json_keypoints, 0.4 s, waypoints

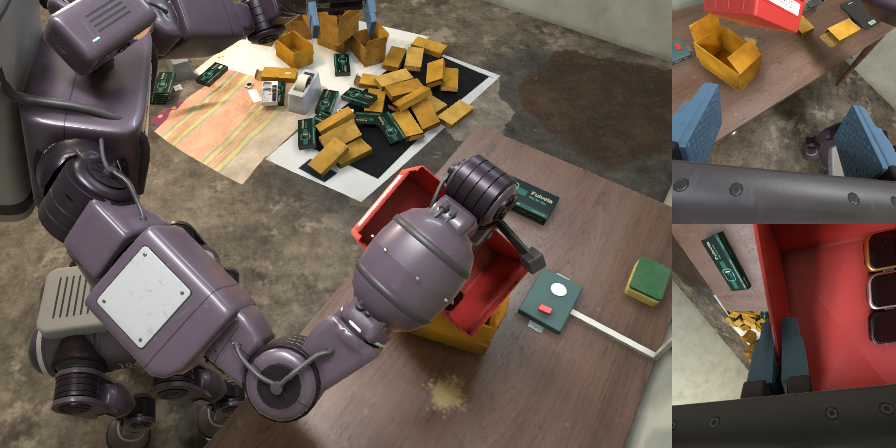R 726 -314 334, 33 34 -88, -73 -49 -47, 3. L 573 92 449, 0 -92 -39, -100 -2 4, 94. Camera 418 -800 983, 10 62 -77, 99 -16 0
{"right": {"points": [686.4, -354.8, 439.5, 734.8, -307.9, 339.5, 718.1, -319.2, 328.8]}, "left": {"points": [573.0, 202.7, 496.5, 516.4, 91.3, 451.3, 630.4, 93.5, 447.2]}}

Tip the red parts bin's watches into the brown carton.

{"right": {"points": [723.2, -308.8, 454.9, 772.3, -240.0, 369.2, 758.2, -247.6, 357.3]}, "left": {"points": [572.7, 202.8, 496.6, 516.1, 91.4, 451.5, 630.0, 93.5, 447.4]}}
